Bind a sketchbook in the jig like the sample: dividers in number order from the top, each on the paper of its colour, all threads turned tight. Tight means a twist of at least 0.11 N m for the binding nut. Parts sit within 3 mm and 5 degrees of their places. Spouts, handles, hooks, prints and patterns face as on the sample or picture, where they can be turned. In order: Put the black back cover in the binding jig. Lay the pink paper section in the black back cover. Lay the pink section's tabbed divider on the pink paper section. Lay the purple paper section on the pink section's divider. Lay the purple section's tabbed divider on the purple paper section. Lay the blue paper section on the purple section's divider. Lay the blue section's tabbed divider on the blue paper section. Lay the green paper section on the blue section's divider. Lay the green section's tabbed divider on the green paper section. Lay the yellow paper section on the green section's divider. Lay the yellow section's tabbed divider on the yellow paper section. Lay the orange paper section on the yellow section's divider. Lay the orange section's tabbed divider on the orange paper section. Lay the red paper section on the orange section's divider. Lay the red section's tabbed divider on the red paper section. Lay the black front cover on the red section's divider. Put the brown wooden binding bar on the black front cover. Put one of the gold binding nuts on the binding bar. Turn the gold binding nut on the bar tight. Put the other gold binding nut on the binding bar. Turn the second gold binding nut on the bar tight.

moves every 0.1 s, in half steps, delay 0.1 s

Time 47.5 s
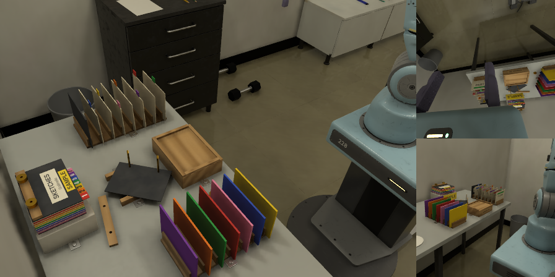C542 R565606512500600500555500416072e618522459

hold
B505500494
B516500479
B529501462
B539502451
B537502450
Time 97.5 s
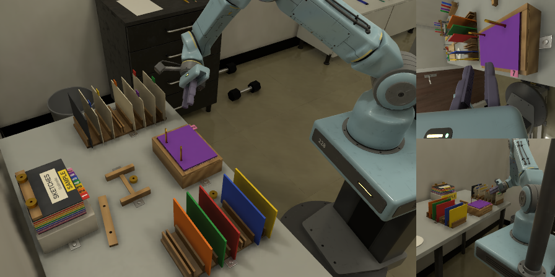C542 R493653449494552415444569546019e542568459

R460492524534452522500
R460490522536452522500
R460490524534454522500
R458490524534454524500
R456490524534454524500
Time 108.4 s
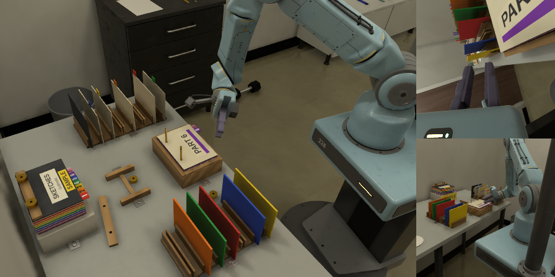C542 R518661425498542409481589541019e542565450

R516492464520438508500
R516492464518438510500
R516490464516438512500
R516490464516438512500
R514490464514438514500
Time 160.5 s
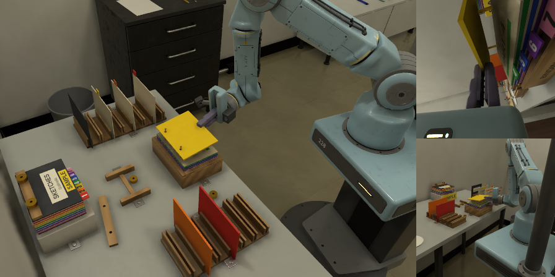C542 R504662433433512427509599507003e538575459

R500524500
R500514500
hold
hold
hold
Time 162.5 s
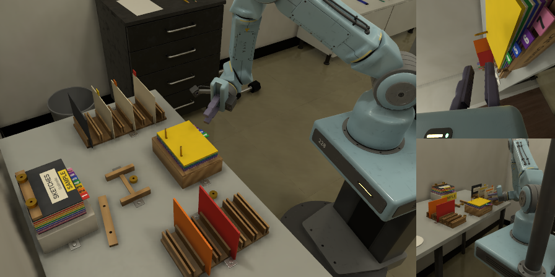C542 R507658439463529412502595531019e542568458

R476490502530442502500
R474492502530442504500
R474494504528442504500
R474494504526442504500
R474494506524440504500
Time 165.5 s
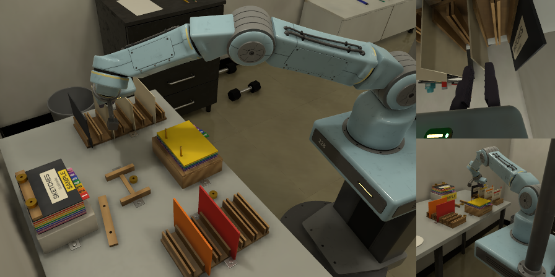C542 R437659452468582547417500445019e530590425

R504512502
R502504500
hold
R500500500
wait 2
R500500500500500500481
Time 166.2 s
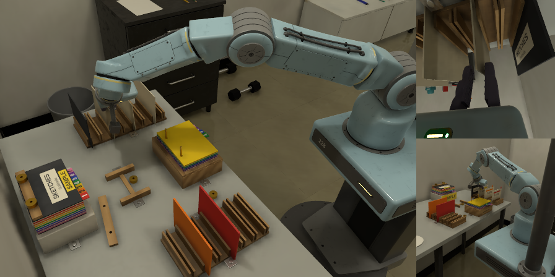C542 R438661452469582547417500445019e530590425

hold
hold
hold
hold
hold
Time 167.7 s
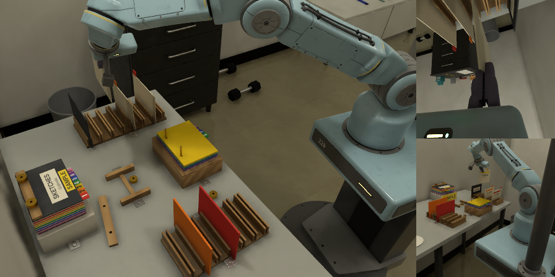C542 R445623452479587545409499459001e536573427

R572484496472558484500
R572490494470560486500
R566492490470560486500
R558492488470558488500
R548498488468558488500
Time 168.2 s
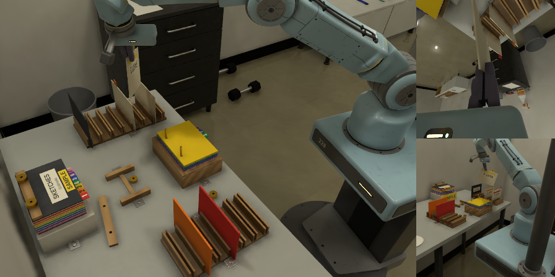C542 R463619449509597522401507511001e539568431

R542504486466558490500
R534510486466558492500
R532512486464558492500
R530514486462556492500
R528514486462556494500
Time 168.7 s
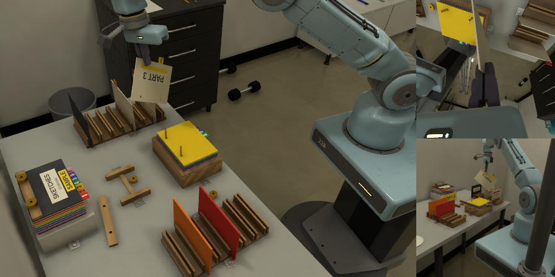C542 R472621445518596480421526556001e542563440

R528514486462554494500
R530514488460554496500e530464536
R530516488458552496500
R530520490456548496500
R532526490454546494500
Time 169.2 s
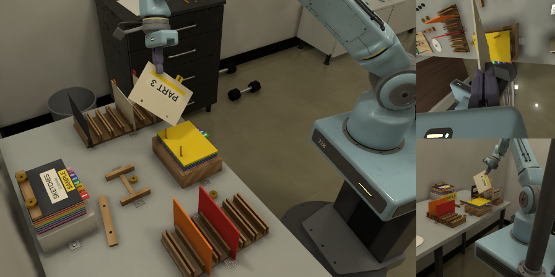C542 R480626442502580440455555571001e550554448

R534530492452544494500
R534530494450542492500
R536530494450540490500
R540532496448536488500
R542534496446532484500
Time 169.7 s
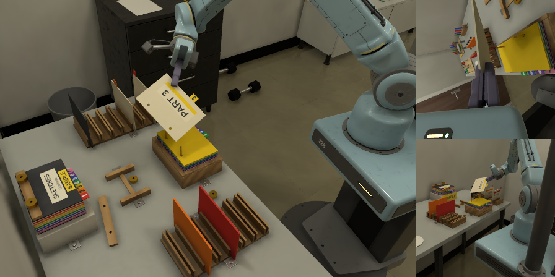C542 R490634440478544413486587548001e553554460

R542538498446528480500
R542544500450526478500
R534556502460520482500
R522566502474512488500
R510562500486504492500
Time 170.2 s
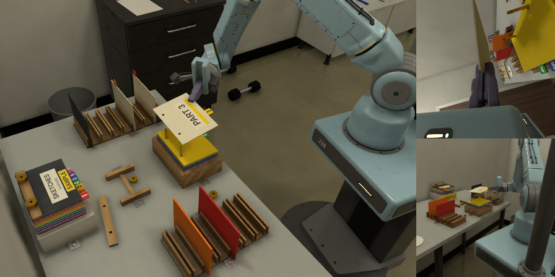C542 R499648441463512408508599510001e548568474

R504544500
R500522500500500500500
R500510498
hold
hold
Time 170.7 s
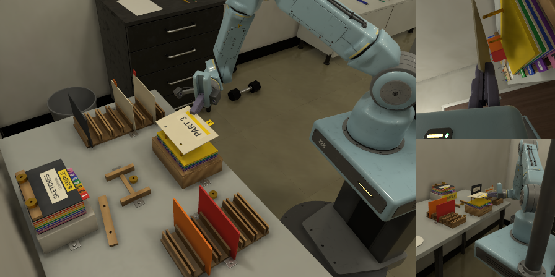C542 R500655441463511408510599507001e545574476

hold
R500502500
R500504500
R500508502
R500512502
R500520500
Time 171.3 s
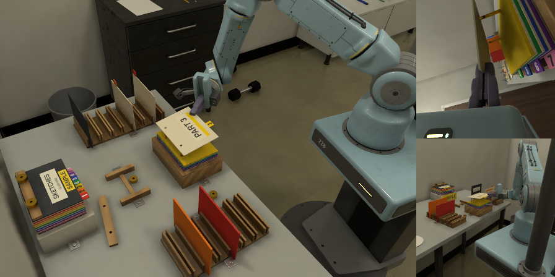C542 R500657441463511408510599508001e544575476

R500526498
R500530500
R500530500
R500522500
R500510500
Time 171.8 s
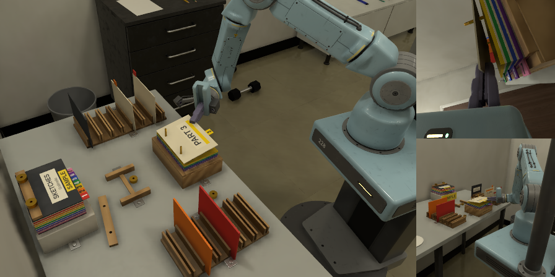C542 R499664441463511408510599507001e542581477

R500504500
hold
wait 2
R500500500500500502513
hold
hold
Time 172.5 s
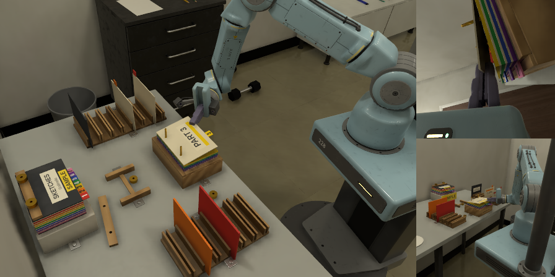C542 R499665441463510408509599508010e542582478

hold
R504500502
R510500506
R518498514
R528496520
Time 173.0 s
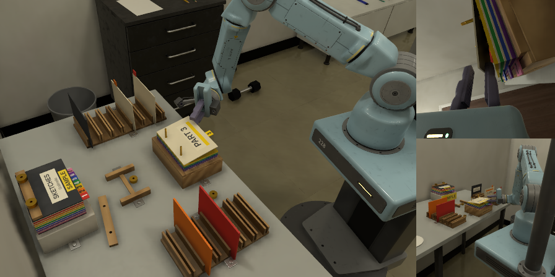C542 R501665442463510408509599508019e543582479

R530488520502498500500
R526478514506494500500
R518474496512486502500
R510478468522472504500
R504484444532460506500
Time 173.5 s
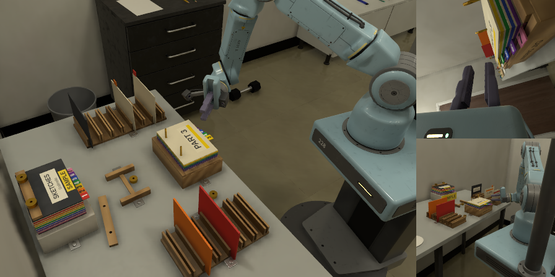C542 R508660444470517406507599515019e545573476

R502488430536452508500
R502490426536446508500
R502492426532444508500
R502492428530444510500
R500492430528444510500e496482422
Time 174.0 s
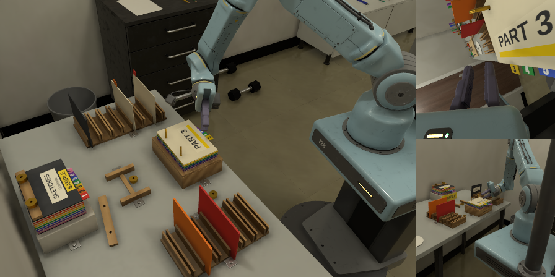C542 R508657424513546412484588544019e543564452

R500490428526442510500e498488426
R500490430522442512500e498494424
R500488430520440516500
R498488430518440518500
R496490432516442518500
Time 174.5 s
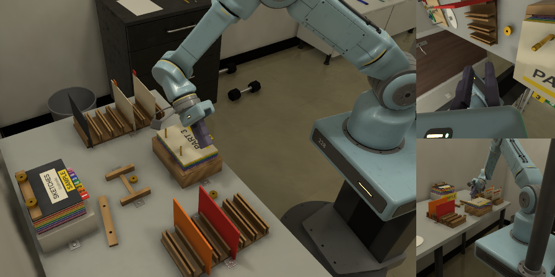C542 R508654404547568443448573544019e543562431

R494490432514442520500
R494490432514440524500
R494490432512442528500
R492488434510444530500
R490490436510446530500
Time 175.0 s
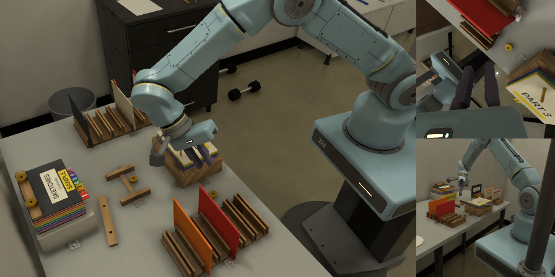C542 R507651385550585482416553514019e547562411

R488490438510450532500
R488490438510450534500
R488490438510450538500
R486490436510452540500
R484488438512456540500
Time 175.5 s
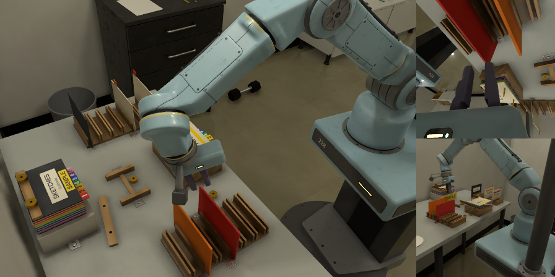C542 R503648368521597510407523473019e557558395

R484492440512458540500e540490454
R488506450510466534500
R494528466508478522500
R498548482504488512500
R500558496
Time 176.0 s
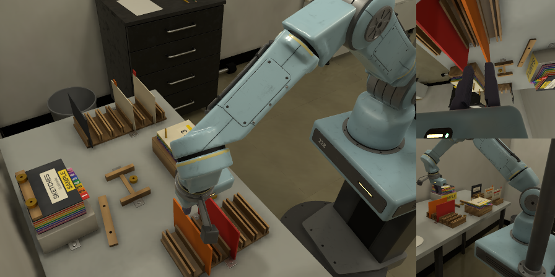C542 R500651355487597521416501446019e563559384

R504552504500498502500
R508536506
R510520506
R504508504
R502502500
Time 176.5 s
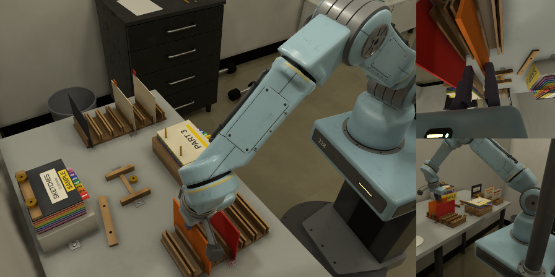C542 R502661356485597521417499444019e562562382

hold
hold
R500500500500500500481
hold
hold
hold
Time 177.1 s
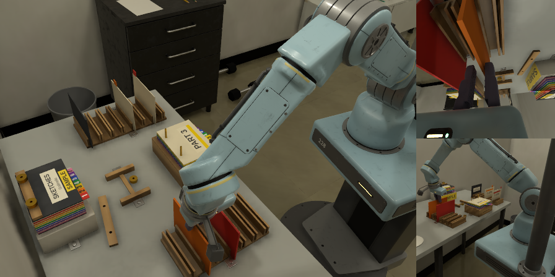C542 R502661356486597521417499444005e562562382

hold
hold
R500498500
R500482500
R500458500
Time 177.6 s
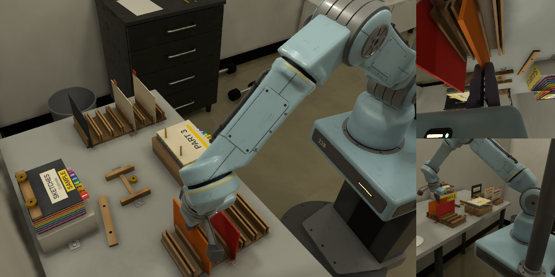C542 R502661356486597521417500444003e562562382

R500424500
R500398500500502500500
R500388502498504498500
R500394508494508496500
R504422522486518490500
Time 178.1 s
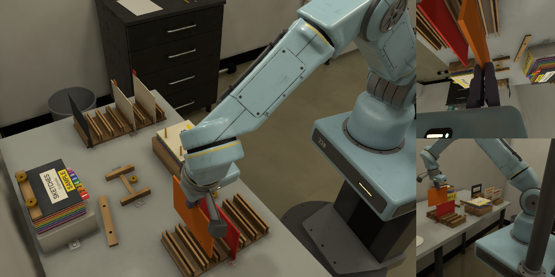C542 R502636356487597519416499446003e569550389

R508456534478530484500
R506480544472540480500
R508490552466548478500
R508496552464550476500
R508496552464548476500
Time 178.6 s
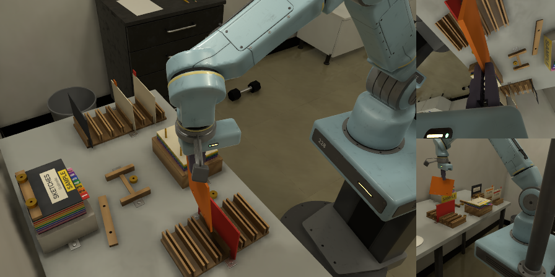C542 R504627367506600495403505478003e567543405

R506498552464548476500
R506500552464548476500e488488574
R504502552464550476500
R504506552464548476500
R504512552464548476500
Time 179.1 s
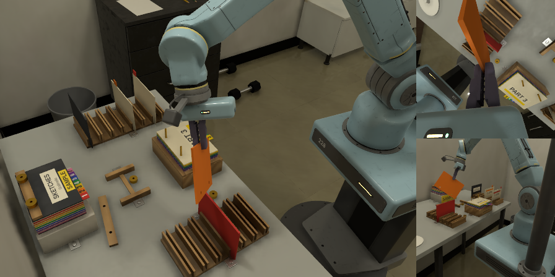C542 R506627381517588456405527518003e564540424

R502516554464548476500
R502520552464548476500
R502522552464548476500
R500526554464550476500
R500528556464550476500
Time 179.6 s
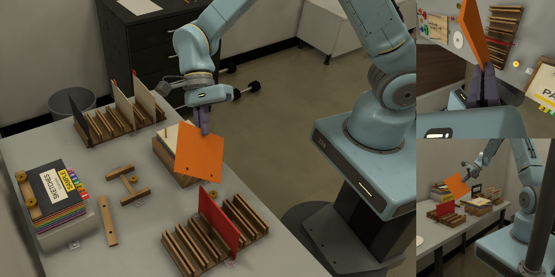C542 R506632396506564423430557542003e560543441

R500530556466548476500
R498530556466548478500
R498530556464548478500
R498532558464548476500
R498532558464548476500
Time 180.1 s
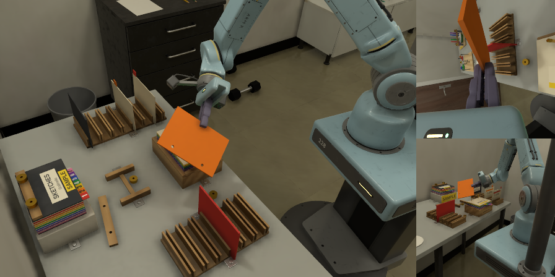C542 R505640412477536410467584542003e555551458

R498532560464550476500
R496532562466548478500
R496534560466546478500
R498534552470540480500e490546554
R498532542476534484500e492540546
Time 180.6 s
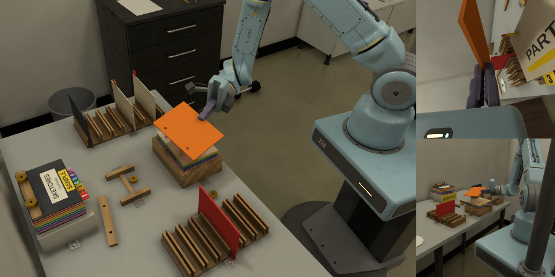C542 R504650429443516420502598518003e551563474

R498524526486520490500
R500518510494508496500
R500512502
hold
hold
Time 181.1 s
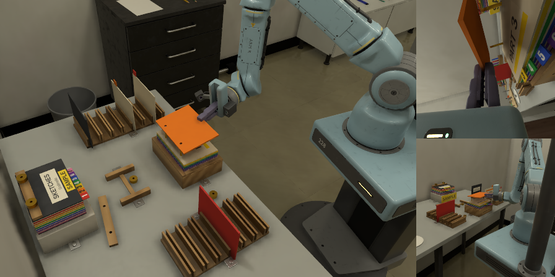C542 R504655434433512427510599508003e549569478

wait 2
R500502500
R500504500
R500508500
R500512500500500502500
R500518500
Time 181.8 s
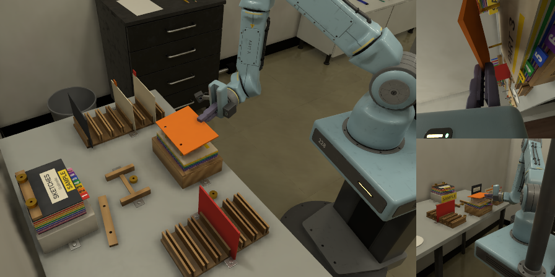C542 R504656433433512426509599508003e548570478

R500524500
R500528500
R500528500
R500520500
R500510500
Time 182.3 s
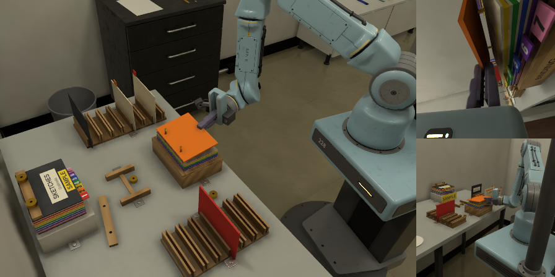C542 R504663433433512426509599508003e545577480

hold
hold
hold
R500500500500500500513
hold
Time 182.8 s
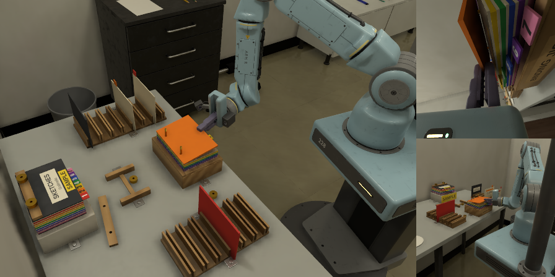C542 R504664434433512426509599508007e545577480

hold
hold
R504500502
R510500506
R520498514
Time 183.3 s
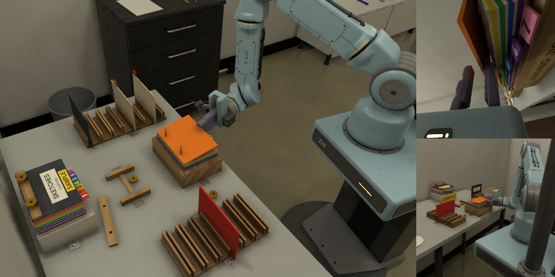C542 R505664434433512426509599508019e546577481

R528494520
R528486524502498502500
R518474522506492502500
R502472516516482506500
R482478510526468512500
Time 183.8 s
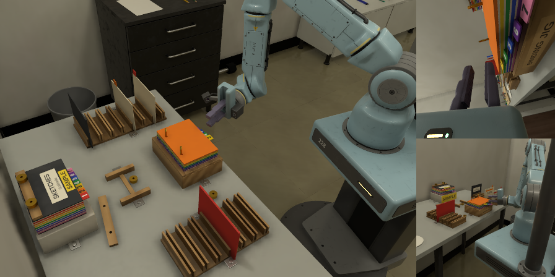C542 R510659440438515423506599515019e551571483

R468484510532458516500
R462488510536454518500
R460488510538450520500
R460490510540450520500
R460492514540452520500
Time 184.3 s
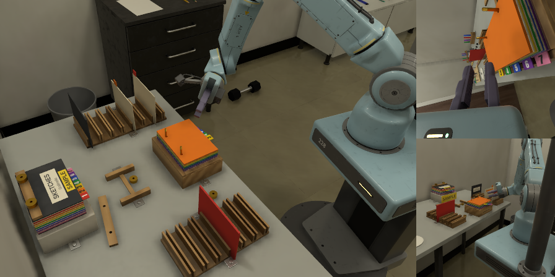C542 R500655442471537411476587544019e550564474

R460492514538452520500
R458492514538450520500
R458492514540450520500
R458492514540450520500
R458490516538452518500
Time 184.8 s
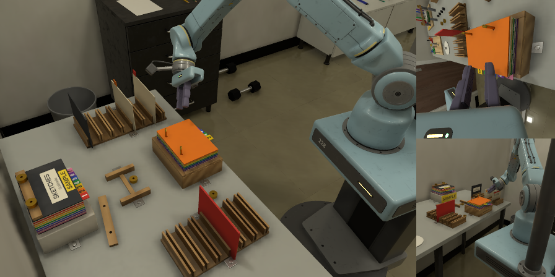C542 R489653446502566425438559551019e545565464

R458490518538452518500
R456490520540450520500
R456492520540450520500
R456492520538452520500
R454490518538452520500
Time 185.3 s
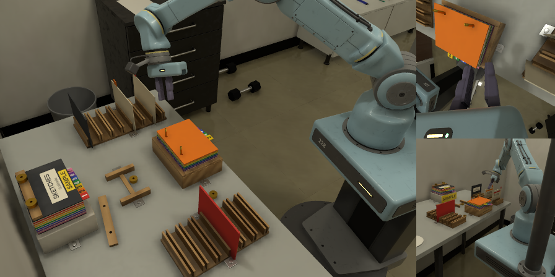C542 R477650451515590459409529531019e540568454

R452488520540452520500
R452488520540450520500
R452488520540450520500
R450488520540450520500
R450488520540452520500
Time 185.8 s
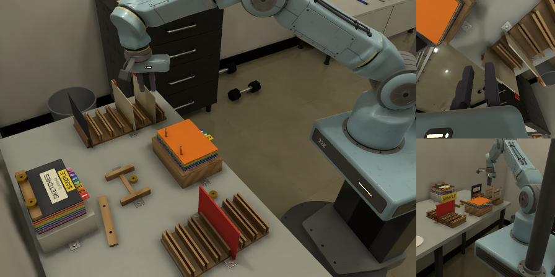C542 R465647456507600497400507496019e538571445

R450486520538452520500
R448484520538450520500
R452490518536454518500
R458502514532460516500
R470526510524472512500
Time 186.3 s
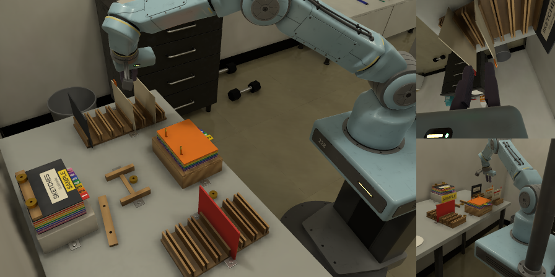C542 R450643462481593533413500451019e537572435

R486554506512486508500
R498570504504494504500e488524502
R504566504
R508552506
R512534506
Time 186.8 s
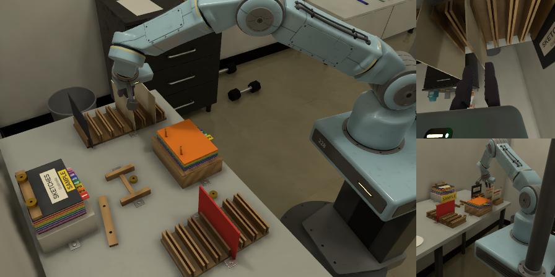C542 R449659463475590537417500444019e534577434

R510516506
R506508504
hold
hold
hold
R500500500500500500481
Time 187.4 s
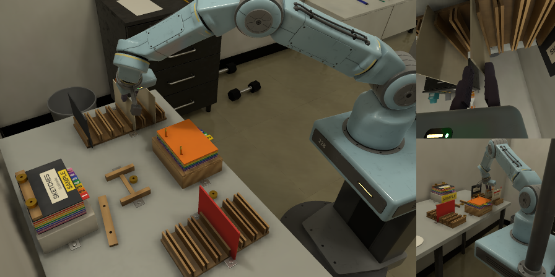C542 R450661464475590537417500444019e534577434

hold
hold
hold
hold
hold
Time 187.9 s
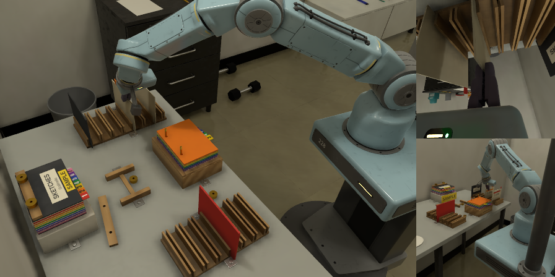C542 R450661464475590537417500444001e534577434

R500492500
R500474498
R500444498
R500412500
R500392500
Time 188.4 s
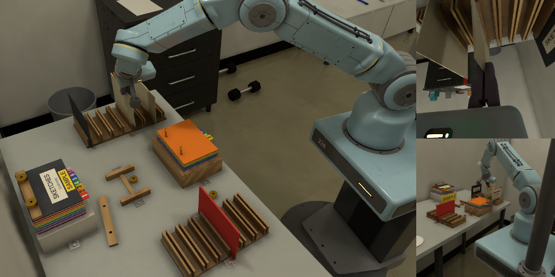C542 R450649464475590537417500444001e537571434

R500382500
R506394498496506496500
R516416496488516492500
R526442492480528486500
R536468486474538482500
